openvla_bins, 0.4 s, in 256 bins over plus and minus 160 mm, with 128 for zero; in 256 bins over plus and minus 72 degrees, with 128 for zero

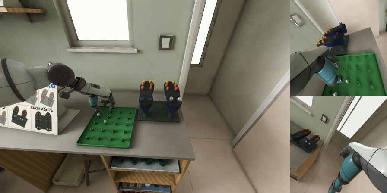R 449 -82 190, 0 81 59, 5 -59 81, 119, tips 21 -14 152, 30 130 154, 6 130 155. L -205 70 589, 2 80 60, -88 30 -37, 16, tips 21 -32 153, 23 -83 155, 9 -54 93. Base. Head 3 36. Camera 515, 0 -81 -59

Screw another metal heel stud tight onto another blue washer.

128 128 128 128 128 128 255 128 128 128 128 128 128 128 128 128 115 153 146 128 130 129 35 128 128 128 128 128 128 128 128 128 128 128 128 128 128
